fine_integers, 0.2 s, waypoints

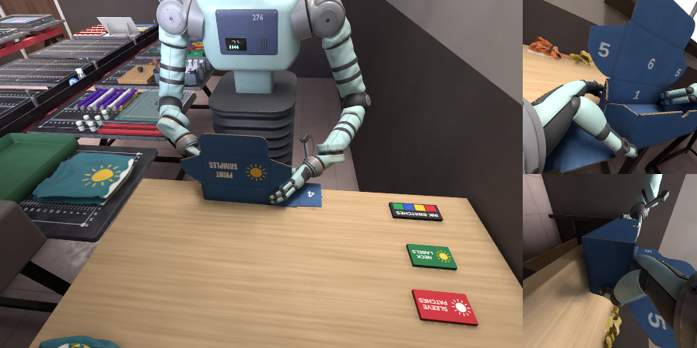R 461 -76 35, 72 6 -70, -5 100 3, 3, tips 13 32 102, 18 48 104, 4 48 102. L 430 109 23, 6 -91 -42, -99 -2 -12, 81, tips 13 17 100, 18 -100 98, 4 -96 102. Base. Camera 1010 164 562, -76 -11 -64, -12 99 -3
46085,-7611,3497,-409,23416,640,323,1333,3224,10209,1846,4776,10356,363,4838,10250,42977,10912,2276,15027,-15936,10856,8060,1280,1678,9968,1821,-9960,9775,359,-9631,10201,0,0,0

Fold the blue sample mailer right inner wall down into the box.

45977,-7531,3116,-416,23386,692,0,1595,4928,9560,1683,3822,9983,374,4449,10167,43017,10857,2166,14998,-16005,10791,8060,1183,527,10318,1788,-9586,9978,259,-8831,10401,16,14,2
